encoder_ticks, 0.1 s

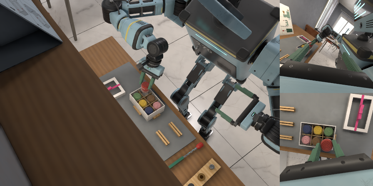R joints 117 42 -87 134 -111 89 81, 429 -133 116, 35 6 -94, 18 -98 1, 39. L joints 47 40 18 128 -50 82 -12, 354 220 310, -1 -100 -7, -94 -2 34, 110. Torso joints 379. Camera 1011 357 1232, -40 -36 -84, -70 71 3
3375,2527,1053,3571,785,3062,2974,39,2578,2500,2249,3502,1476,2977,1908,110,379

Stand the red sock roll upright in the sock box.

3346,2526,1034,3571,742,3050,2979,29,2578,2500,2248,3502,1476,2977,1908,110,379
